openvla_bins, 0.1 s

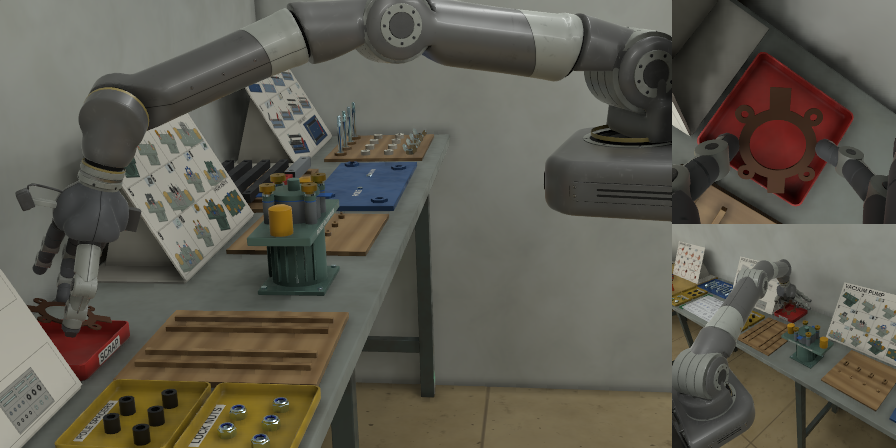R -372 110 1392, -29 93 22, -34 -32 88, 78, tips 0 -58 176, 30 116 165, 0 43 178, -30 116 164. Base. Camera 541, -6 -96 -27

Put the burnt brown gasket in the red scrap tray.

128 128 128 128 128 128 106 128 128 128 128 128 128 128 128 128 128 128 128 128 128 128
